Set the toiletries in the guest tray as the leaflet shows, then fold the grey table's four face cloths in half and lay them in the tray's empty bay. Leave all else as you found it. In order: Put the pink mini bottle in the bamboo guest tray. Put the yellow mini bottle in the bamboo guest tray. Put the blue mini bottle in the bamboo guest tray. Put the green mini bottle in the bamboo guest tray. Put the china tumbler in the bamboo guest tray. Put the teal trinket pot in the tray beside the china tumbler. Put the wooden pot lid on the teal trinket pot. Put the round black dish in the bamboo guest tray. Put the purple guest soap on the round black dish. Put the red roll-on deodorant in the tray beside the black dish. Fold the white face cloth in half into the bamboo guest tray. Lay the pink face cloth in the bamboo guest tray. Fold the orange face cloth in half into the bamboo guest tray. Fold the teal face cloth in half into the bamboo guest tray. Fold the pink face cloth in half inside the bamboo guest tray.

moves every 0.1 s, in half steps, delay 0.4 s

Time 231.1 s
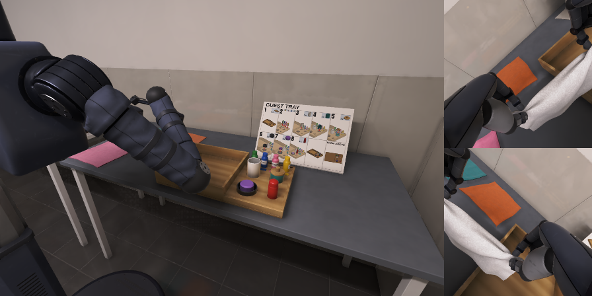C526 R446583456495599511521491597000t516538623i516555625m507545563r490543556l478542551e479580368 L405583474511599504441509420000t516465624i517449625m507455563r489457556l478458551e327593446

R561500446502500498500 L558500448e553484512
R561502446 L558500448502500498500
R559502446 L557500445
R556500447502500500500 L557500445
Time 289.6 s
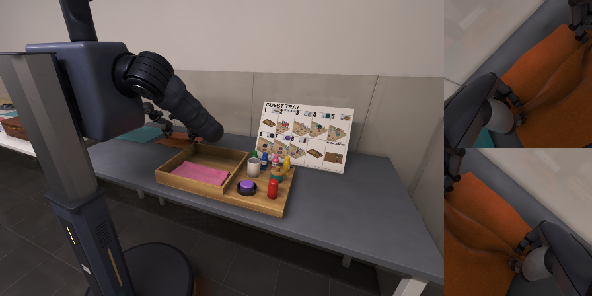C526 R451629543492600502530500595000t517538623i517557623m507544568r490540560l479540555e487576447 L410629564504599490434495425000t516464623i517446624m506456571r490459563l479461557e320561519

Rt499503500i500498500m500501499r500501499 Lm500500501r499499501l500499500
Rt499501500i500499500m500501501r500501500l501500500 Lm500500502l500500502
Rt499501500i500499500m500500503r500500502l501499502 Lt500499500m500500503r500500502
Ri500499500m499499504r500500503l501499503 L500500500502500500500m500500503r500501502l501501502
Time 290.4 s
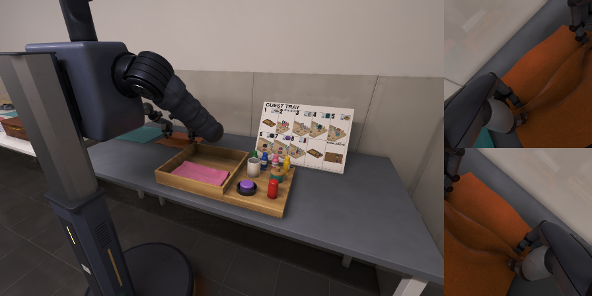C526 R451629543492600502530500595001t516536624i516558625m507544565r490542558l479541553e487576447 L410629564505600492434497425000t515466624i516446625m506456569r490459561l478460556e319561519

Rr500500502 L500498500t500501500i500498500m500500501r500500501
Rt499500500m500500502l500500502 L500496500t500507500i499490501m500500502r500500501l500500501
Rr500500502 L502494502t500514500i499482500r500500502l500500501
L504494503498500500500t500515500i499481500m500500502l500500501
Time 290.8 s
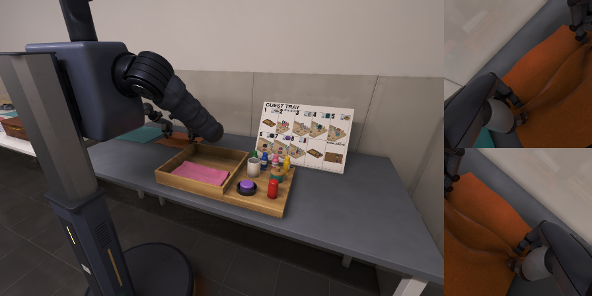C526 R451629543492600502530500595002t516535624i516559625m506544570r490541562l479540556e487576447 L410628564505600492434498425000t515466624i516446625m506456572r490459564l479461557e319561519

Rm500500501 L506496503
L505498505
L505500505498500502500
L505500505
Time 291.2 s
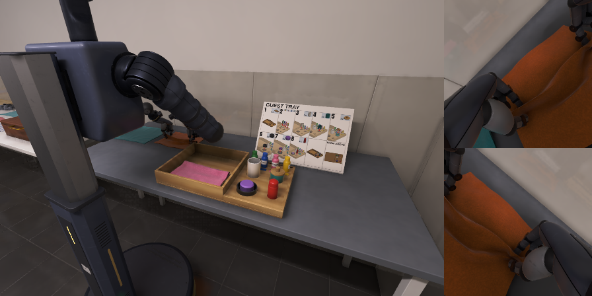C526 R451629542492600502530500595002t515535624i516559625m506543572r491541564l478540558e487576447 L410628564505600492434497425019t515477624i516431626m506456574r490460565l478461559e319561519

L505500505
L505500505
L505500505498500502500
L505500507
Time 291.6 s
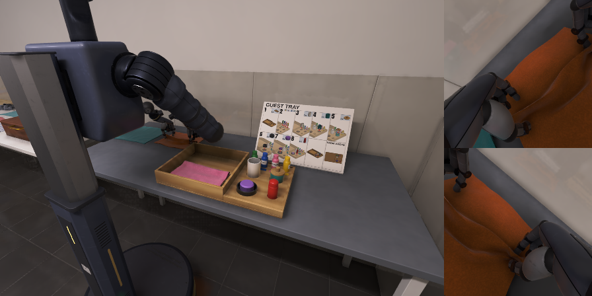C526 R451629542492600502530500595002t515535624i516559625m506543573r491540565l478540558e487576447 L411627565505599490434496425027t515482624i515424625m506456574r490460566l478461559e321561520

L503502505
L502504502
L500504500
L500504500
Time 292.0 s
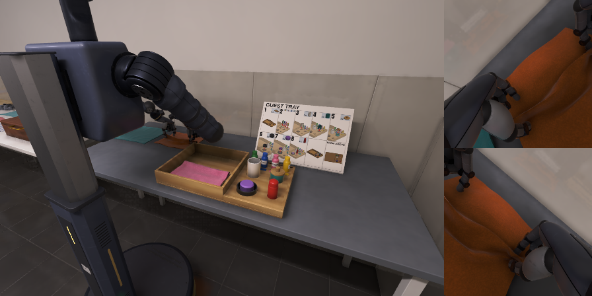C526 R451629542492600502530500595002t515535624i516559625m506543573r491540565l478540558e487576447 L412627567504599489434494425027t515482624i515424625m506456574r490460566l478461559e323561521

hold
hold
hold
L498500498t500491500i500508500
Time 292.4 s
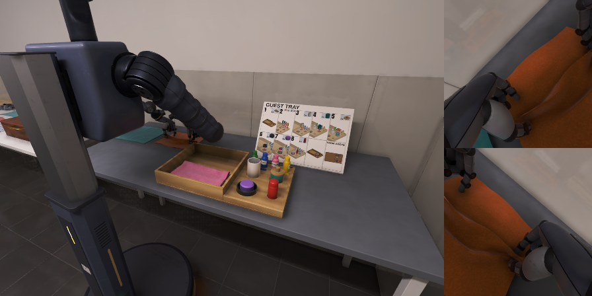C526 R451629542492600502530500595002t515535624i516559625m506543573r491540565l478540558e487576447 L412628567504599489434495425027t515482624i515424625m506456574r490460566l478461559e323561521

L497500495t500495500i500504500
L495500495t501487498i501513498m500500498r500500498l501500499
L495502495t501479494i502521494m500500497r500500497l501500497
L495502493t502478493i503522493m500500497
L495500493t501483495i502516495m500500497r500500497
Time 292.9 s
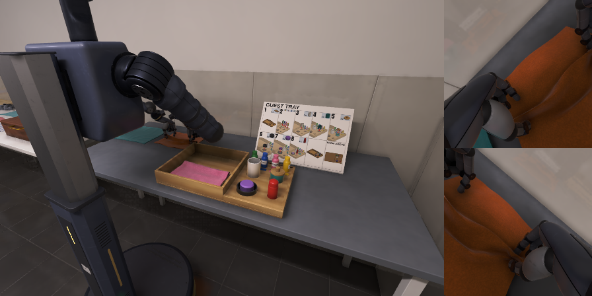C526 R451629543492600502530500595002t515535624i516559625m506543573r491540565l478540558e487576447 L412628567504599489434495425020t515477624i515428626m506456574r490460566l478461559e323561520

L495498495m500500497r500500497l501499498
L495500495502500498500t501489497i501509497m500500497l501499498
L497500493t501488496i502511496m500500497r500500497l500499498
L497500493t501490497i502510497m500500497l500500498
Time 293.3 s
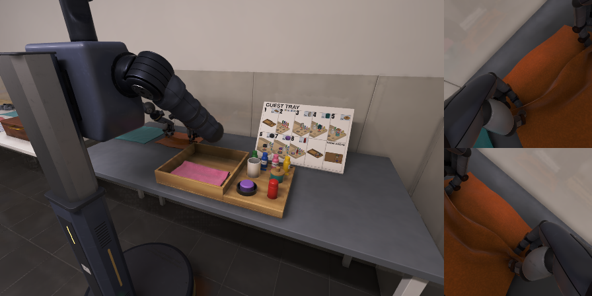C526 R451629543492600502530500595002t515535624i516559625m506543573r491540565l478540558e487576447 L411628565504599489434495425000t516462621i517445622m506456570r490460562l479461556e321561520

L495502495t500493498i501507498m500500497r500499497l500500498
L495502495t500496500i500504500m500500497l500499498
Lt499499500i499501500m500500497r500499498l500499498
Lt499500501i499500501m500499498r500499499
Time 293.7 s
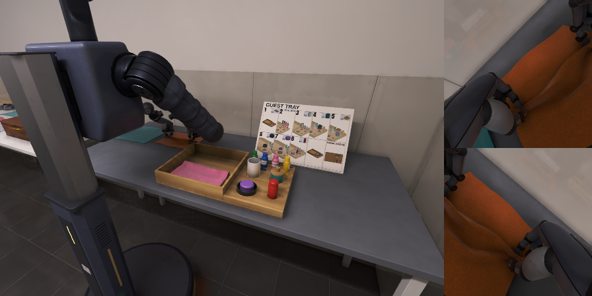C526 R451629542492600502530500595002t515535624i516559625m506543573r491540565l478540558e487576447 L410628564505599491434496425000t516461621i517444623m507456567r490460559l479460554e320561519

Lt500500501m500499500l501500500
Lt500501501i500499501m500500502r500499501l500500502
Lm500501504r500500503l500501503
Lm500501504r500501504l500501503
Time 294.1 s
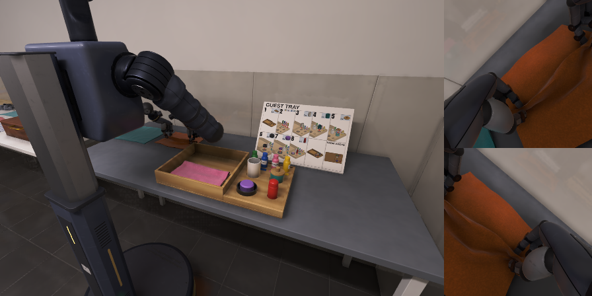C526 R451629542492600502530500595002t515535624i516559625m506543573r491541565l478540558e487576447 L409628563505599491434496425000t515463623i516443624m507455564r490458557l479459551e319561519

Lm500501504l501501503
Li500499500m500500502
L500498500t500507501i499493501m500500502r500500502l500500502
L500494500t499520502i498480502m500500502l500500502e499492506
Re506496501 L502494502t500529501i499471501m500501504r500501503l500501503
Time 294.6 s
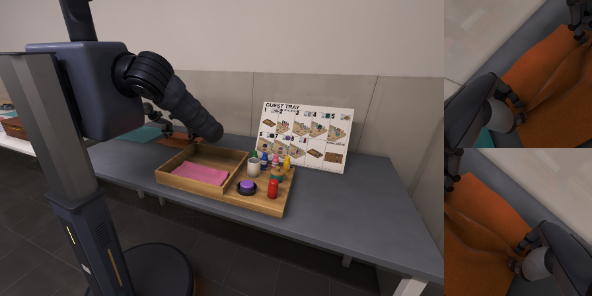C526 R451629542492600502530500595002t515535624i516559625m506543573r491541565l478540558e487576447 L409628563504599490434496425000t515464624i516443625m507456568r490459560l478460555e319561519

Lt500525500i500475500r500501503
L502498502m499500503
L502498502i500495499r500500502l500500501
L502498502
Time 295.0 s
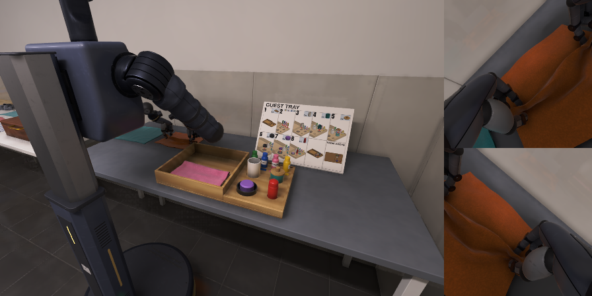C526 R451629542492600502530500595002t515535624i516559625m506543573r491541565l478540558e487576447 L409628563504599490434496425017t515475625i515431626m507457570r490459563l479460557e319560520

L502500502
L501500504
L504500503498500502500
L502498502
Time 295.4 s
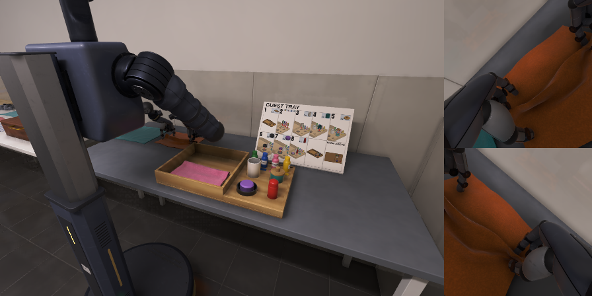C526 R451629542492600502530500595002t515535624i516559625m506543573r491540565l478540558e487576447 L410627564505599490434496425046t515495625i515411626m506457574r491460566l479461559e319560520

L502500502
hold
hold
L500498500
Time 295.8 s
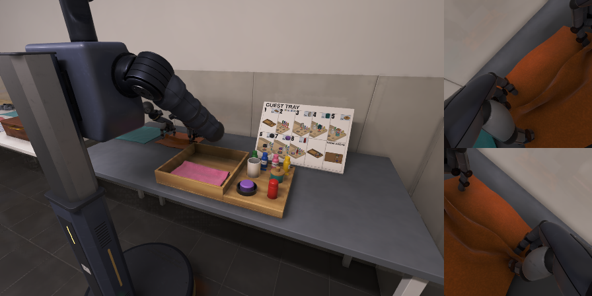C526 R451629543492600502530500595002t515535624i516559625m506543573r491540565l478540558e487576447 L410627565504599490434495425047t515495625i515411625m506457574r491460566l479461560e320560520

hold
L500500500
hold
L500502500
L500502500
L500504500
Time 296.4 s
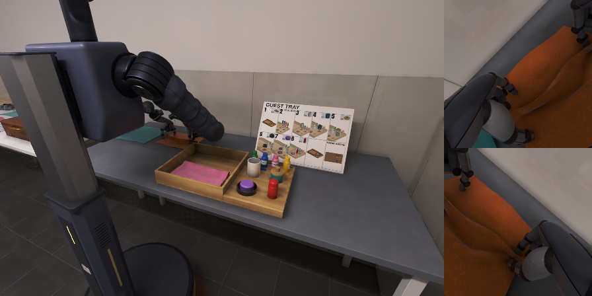C526 R451629543492600502530500595002t515535624i516559625m506543573r491540565l478540558e487576447 L410627565504599489434495425047t515495625i515411625m506457574r491460566l479461560e320560520

L500504500
L500504500
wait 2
L497502495
L496502491
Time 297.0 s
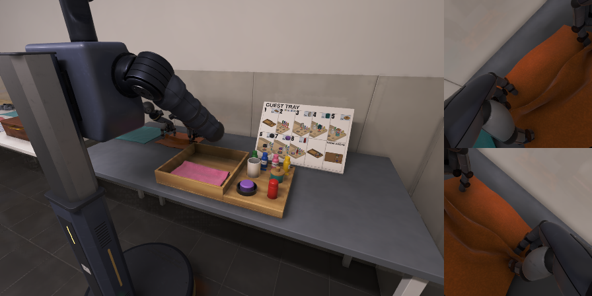C526 R451629542492600502530500595002t515535624i516559625m506543573r491540565l478540558e487576447 L410628565504599489434495425046t515495625i515411625m506457574r491460566l479461560e320560520

L494500489
L494500489
L494500489
L494500489
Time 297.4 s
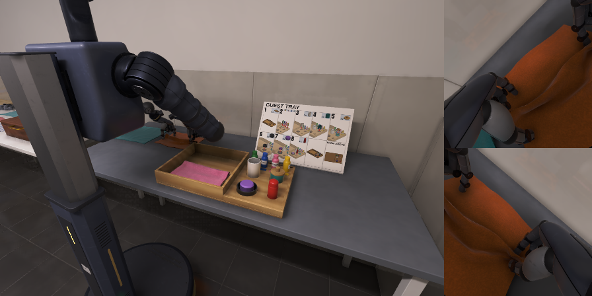C526 R451629543492600502530500595002t515535624i516559625m506543573r491540565l478540558e487576447 L410628565504599490434495425047t515495625i515410625m506457574r491460566l479461560e320560520

L494500489
L494500489
L494500489i500502501
L494502489
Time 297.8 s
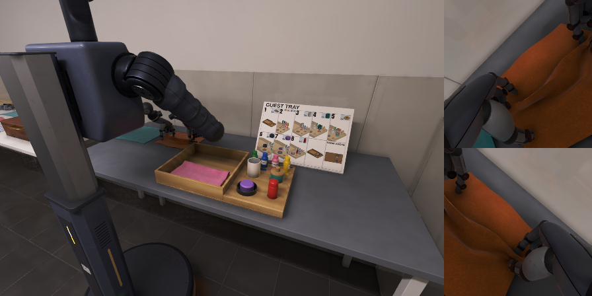C526 R451629543492600502530500595002t515535624i516559625m506543573r491540565l478540558e487576447 L409628562504599490434495425047t515495625i515410625m506457574r491460566l479461560e318560519

L494502489
L494500489
Li501504500
hold
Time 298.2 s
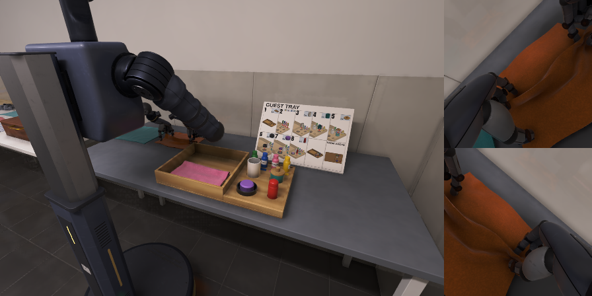C526 R451629542492600502530500595002t515535624i516559625m506543573r491540565l478540558e487576447 L407628560504599490434495425047t515495625i515410626m506457574r491460566l479461560e316560518

Li501504500
hold
L500500500t500498500i500505500
L500496502493500503500t500490500i500512500
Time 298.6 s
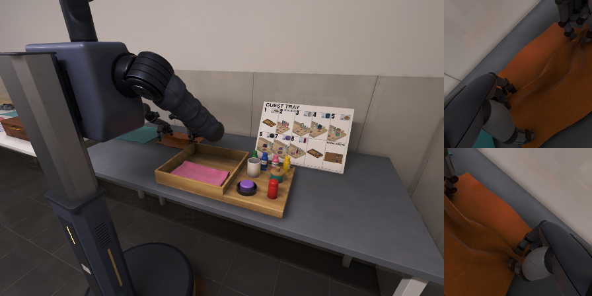C526 R451629543492600502530500595002t515535624i516559625m506543573r491540565l478540558e487576447 L406628558504599490434495425047t515495625i515411626m506457574r491460566l479461560e315560517

L501492506486500508500
L502492511484500509500t500490500i500511500
L504492509484500509500t500491500i500512500
L504492509484500509500t500491500i500512500
L506492511486500510500t500491500i500506500
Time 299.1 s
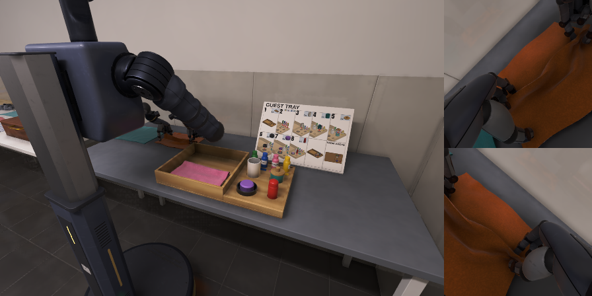C526 R451629542492600502530500595002t515535624i516559625m506543573r491540565l478540558e487576447 L406628559501599485434490425035t515488625i515420626m506457574r491460566l479461560e316559519

L506494511486500510500i500503500
L506496511484500509500t500495498i500508498r500500499
L506496511484500507500t500497500i500503500r499500500
L504496511484500507500t500494499i500506499
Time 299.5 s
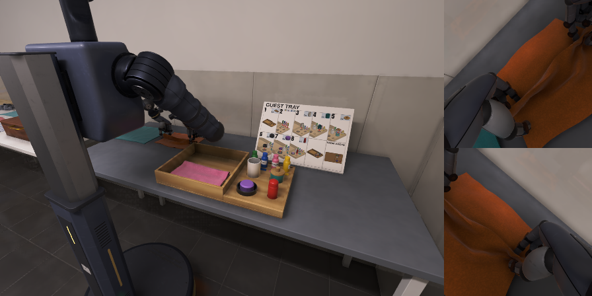C526 R451629542492600502530500595002t515535624i516559625m506543573r491540565l478540558e487576447 L407626560495596474435477427019t515478625i516432626m506457574r491460566l479461560e322558522

L504496511484500509500t501487497i502511497m500500497r500499498l500500498
L507498507486500510500t500499500i500501500m500499500r500499500l501500500
L507500507i499496501m500500501r500500501
L505502505498500502500t499506502i498492502l500500501
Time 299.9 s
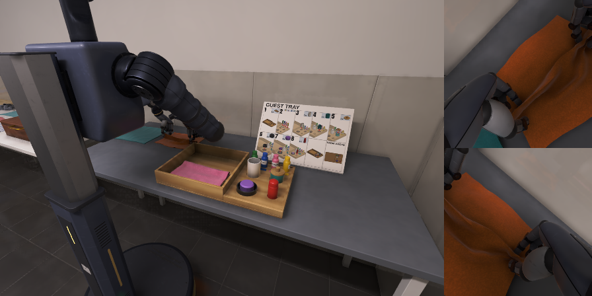C526 R451629542492600502530500595002t515535624i516559625m506543573r491540565l478540558e487576447 L408625562489592463437465431011t515473624i516436625m506457574r490460566l479461560e328557525

L503502505
L504502503
L505502505e506494503
L505502505
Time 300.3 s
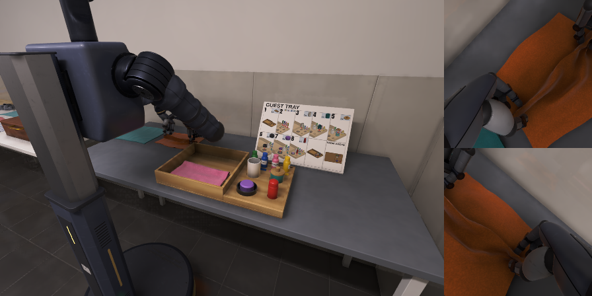C526 R451629543492600502530500595002t515535624i516559625m506543573r491540565l478540558e487576447 L409625564485589457439457433009t515471624i516437625m506457574r490460566l479461559e334557527

L503502505
L502504502
L502502502
hold
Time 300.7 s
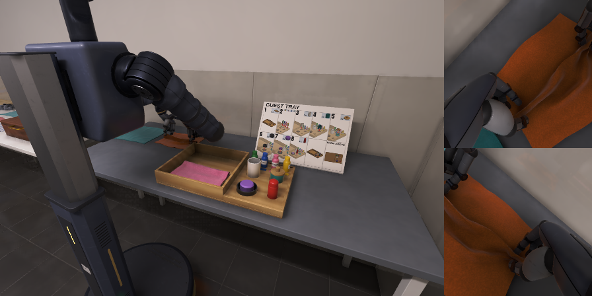C526 R451629543492600502530500595002t515535624i516559625m506543573r491540565l478540558e487575447 L410625565485589457439457433010t515472625i515436625m506457574r490460566l478461560e335556527

hold
hold
Rt501504499i501496499 L498500498507500497500t500494500i500505500
Rt501510497i502490497m500500498r499500498l501500499 L497502495514500492500
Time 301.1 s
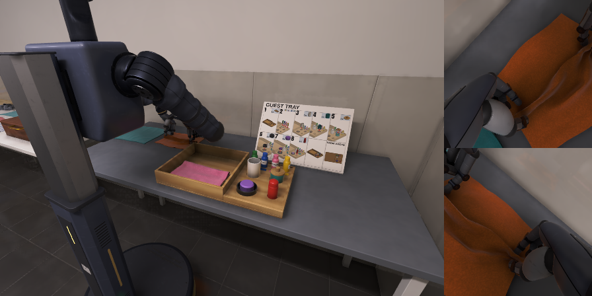C526 R451629543492600502530500595002t515535624i516559625m506543573r491540565l478540558e487575447 L410626565485589457439457433010t515472625i515436625m506457574r490460566l478461560e336556527

Rt502516495i503485495m500500497r500500497l501500498 L497502493514500492500t500494500i501505500
Rt501516494i502485494m500500497 L499500496509500494500t500495500i501506500
Rm500500497r500500497l500500498 Lt500495500i501505500
R500500500m500500497r500500497l500500498 Lt500495500i500505500
Rm500500497l500500498 Lt500495500i500506500
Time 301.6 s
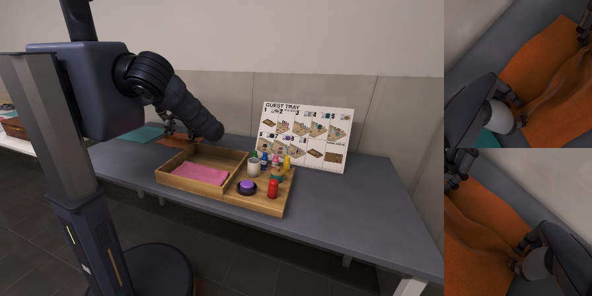C526 R451629543492600502530500595000t516536624i516557625m506543572r490541564l479540558e487575447 L410626565488592462437464431003t515467625i516440626m506457574r490460566l478461560e332557526

Rm500500497r500500497l500501498 L500500500t500493499i501506499
Rm500500497l500501498 Lt500492499i501507498
Rm500500497r500501498l500501498 Lt500493499i501505499
Rl500501498 Lt501489497i502510497m500500499r500500499l501500499
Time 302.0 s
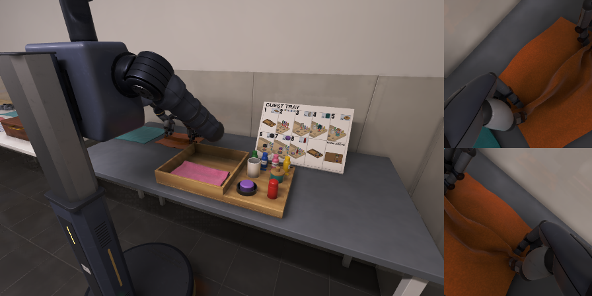C526 R451629542492600502530500595000t516537624i516556624m507544568r490540560l479540555e487575447 L410626564490593465437467430000t515463625i516444626m506457574r490460566l478461560e331557526

Rm500501498r499501499 Lt502483494i503517494m500500497r500500497l501500497
Rr499501499 Lt502477491i504522491
Lm501500497r500500497
R500498500r500501499 L500498500m501500497r500500497l501500497
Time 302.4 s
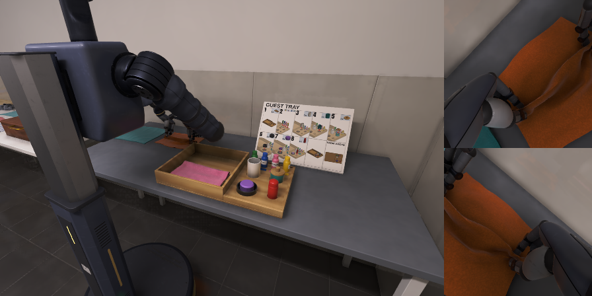C526 R451629542492600502530500595000t516537624i516556624m507544564r490541558l478541552e487575447 L410626564490593465437467430000t515462626i516445627m506457574r490460566l478461559e331557526

R500494500r500501499 L500494500m500500497
R500490500 L500490500m500500497r500500497
R500490500 L500488500m500500497r500500497l500500498
R500490500 L500488500m500500497l500500498
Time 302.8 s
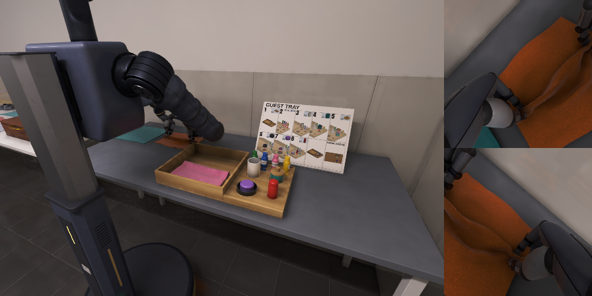C526 R451629542492600502530500595000t516537624i516556624m507545563r490542557l478542551e487575447 L410626564490593465437467430000t515462626i516446626m507457570r490460563l479461556e331557526

R500490500 L500488500m500500497r500499497l500499498
R500488500 L498486500504500499500m500500497
R500484500 L498482498509500498500m500499498l500499499
R500476498 L498480498511498496500m500499498r500499499l500499499
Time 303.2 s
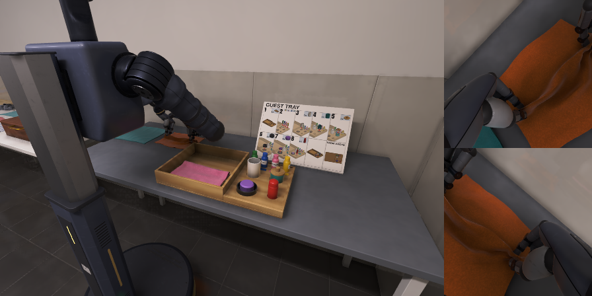C526 R451627542492600502530500595000t516537624i516556624m507545563r490542556l478542551e488575447 L410624565490593465437467430000t515462626i516446626m507457567r490460559l479461553e330556526

R500470498500498498500 L501478496511498494500
R500466500 L499476496512500492500m500499499r500499499l500499499
R498466500 L499476496512500492500r499499499
R498466500 L498476498513500494500
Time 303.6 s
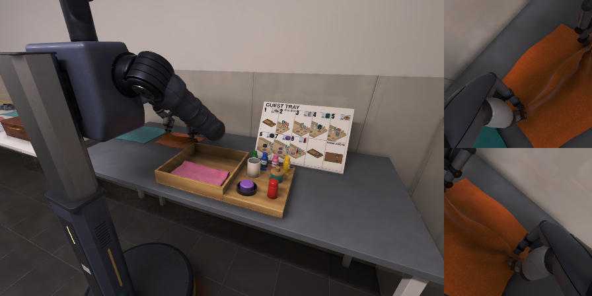C526 R451623542492600502530500595000t516537624i516556624m507545563r490542556l478542551e488574447 L410620565492595470437472428000t515462626i516446626m506456564r490459557l479459552e327555526

R498466500500498500500 L500476498513498494500r500498499
R500464500 L498474498511498494500
R500464500498498498500 L499476496511500494500
R498464500 L498476498513500494500
